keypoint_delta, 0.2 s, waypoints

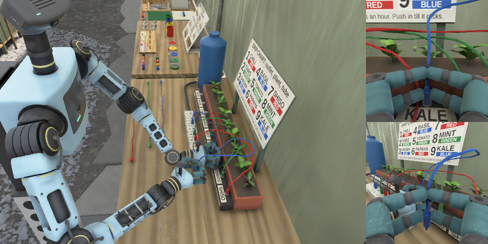R 95 775 699, 70 0 71, 71 -2 -70, 0, tips 19 -6 108, 19 7 109, -19 12 108, -19 -12 108. L 201 848 822, 99 0 13, 13 1 -99, 0, tips 19 6 108, 19 -6 108, -19 -11 108, -19 11 108. Base. Camera 926, 2 63 77, 100 -3 0

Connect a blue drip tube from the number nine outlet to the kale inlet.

R500500500t500505497i500493495m500493496r500507496 L500499500500500500500500500t500504499i500498498m500501498r500499498 B500500500
